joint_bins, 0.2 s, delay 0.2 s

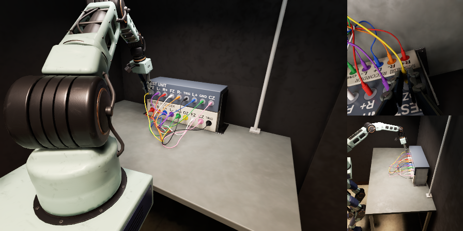R joints -24 56 -7 51 -6 57 34, 739 213 178, 32 -8 -94, 19 98 -1, 11. Torso joints 346. Base. Camera -157 -224 444, 88 28 -39, 31 -95 3

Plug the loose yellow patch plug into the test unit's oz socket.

129 129 128 126 128 129 127 0 128 128 128 128
